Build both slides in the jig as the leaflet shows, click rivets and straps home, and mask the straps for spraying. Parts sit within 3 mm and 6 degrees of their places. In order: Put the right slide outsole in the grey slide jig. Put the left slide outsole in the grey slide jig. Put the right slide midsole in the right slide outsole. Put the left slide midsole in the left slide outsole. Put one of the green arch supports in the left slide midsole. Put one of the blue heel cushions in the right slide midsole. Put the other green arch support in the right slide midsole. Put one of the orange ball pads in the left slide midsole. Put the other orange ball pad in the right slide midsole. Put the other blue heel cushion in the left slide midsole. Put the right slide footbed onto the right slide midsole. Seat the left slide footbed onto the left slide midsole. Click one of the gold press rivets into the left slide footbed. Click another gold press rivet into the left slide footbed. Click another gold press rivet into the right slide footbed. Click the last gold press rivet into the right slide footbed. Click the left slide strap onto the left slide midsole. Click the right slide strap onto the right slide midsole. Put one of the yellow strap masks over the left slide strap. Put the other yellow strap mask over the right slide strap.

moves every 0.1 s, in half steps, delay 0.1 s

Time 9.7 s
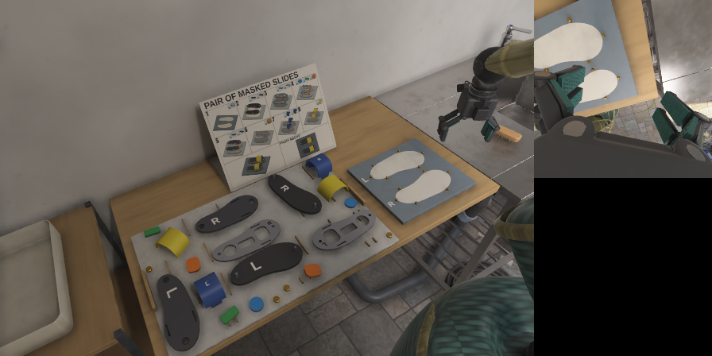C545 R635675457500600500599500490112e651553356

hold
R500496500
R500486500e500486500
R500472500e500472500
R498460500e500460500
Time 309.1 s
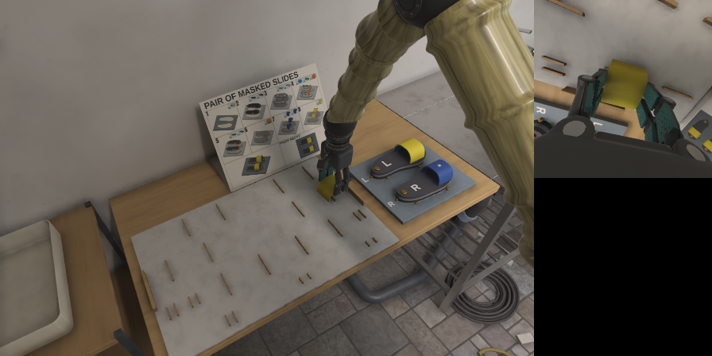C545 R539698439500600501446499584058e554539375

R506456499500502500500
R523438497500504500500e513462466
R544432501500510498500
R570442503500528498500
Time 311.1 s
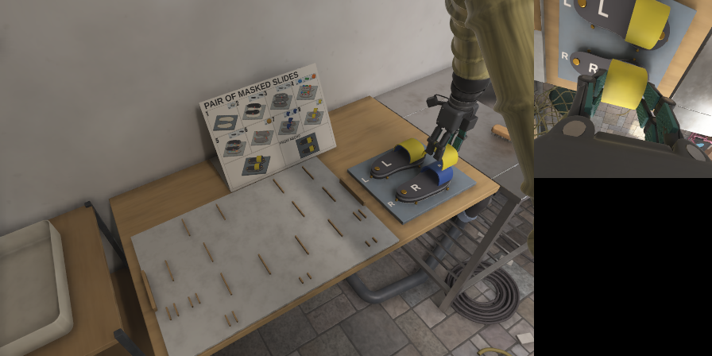C545 R617672443499600500587500549058e568530373

R502516498e505506509
R498510498
R498506498
R500506500
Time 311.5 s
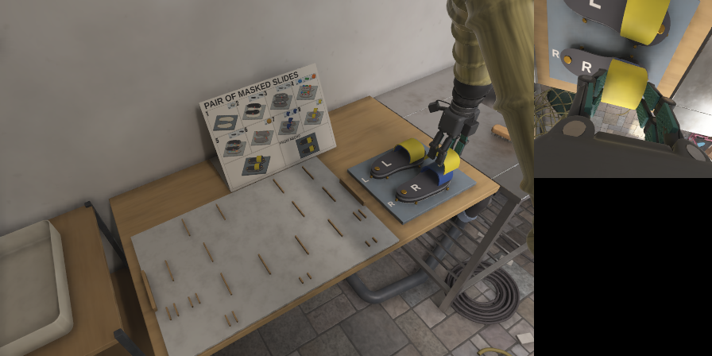C545 R618676444500600501588500548058e569531376

R500504500
R500502500
R498500498
hold
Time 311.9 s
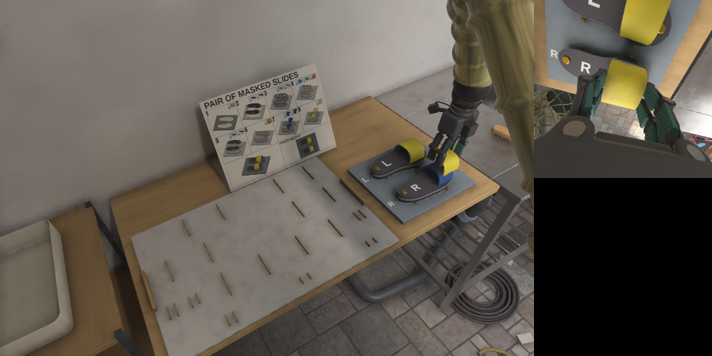C545 R619677444500600500588500548058e570532377

hold
hold
R500514498
R500526498
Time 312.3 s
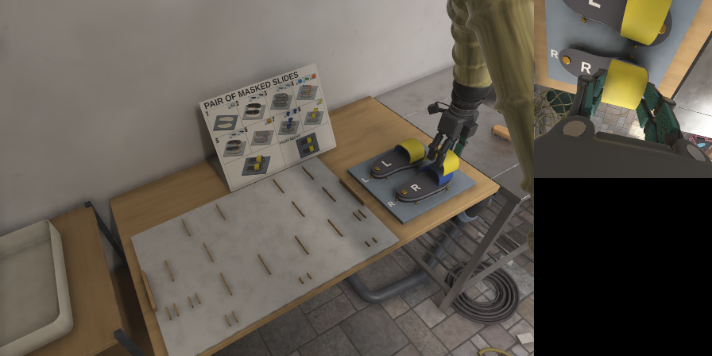C545 R618679443500600501588500548058e570532378

R500530498
R500526500
R498524498
R498522498
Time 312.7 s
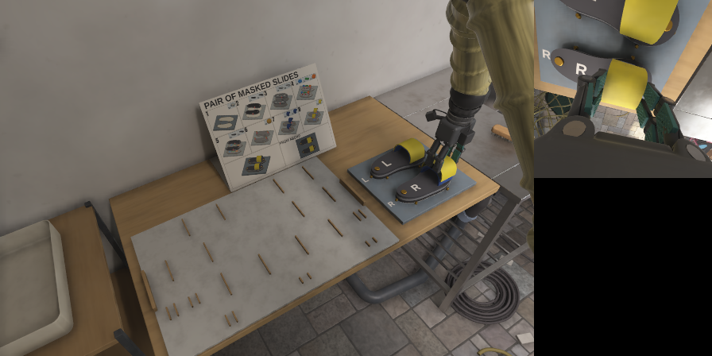C545 R618684444500600500588500548058e572534381

R500518500500500498500e494512511
R500512500e493512509
R498508498e499506506
R500504498e503502505
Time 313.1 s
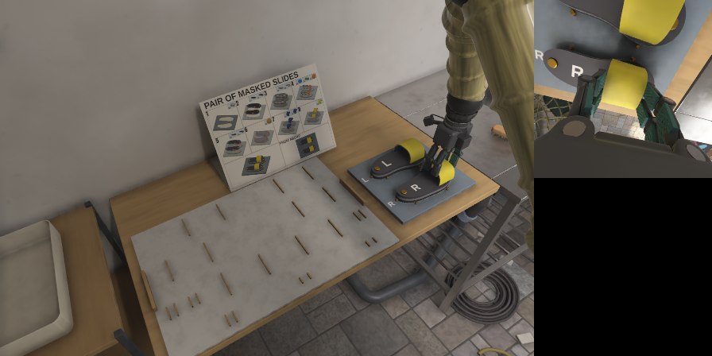C545 R618688444501600500588499548058e572536383

Re502502502
hold
R498500498
hold
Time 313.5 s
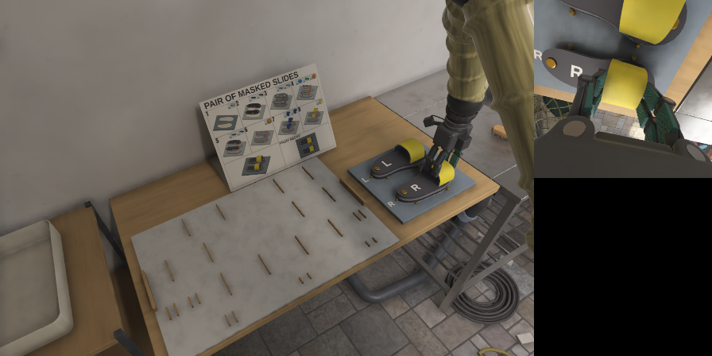C545 R618688444501600501588499548058e572536384

hold
hold
R500500498500500500510
hold
hold
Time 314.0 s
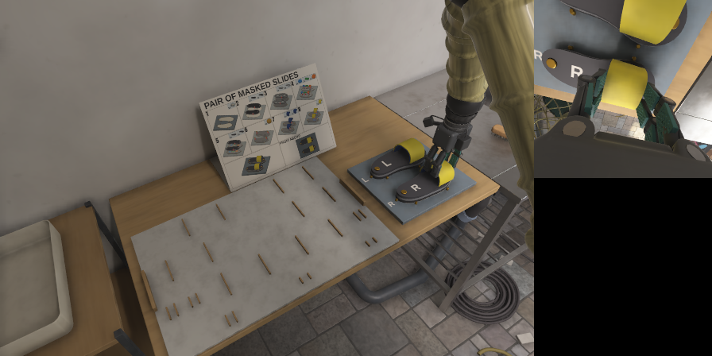C545 R618689443501600501588499548065e572536384

hold
R500488500
R500468500
R500440498500500500540
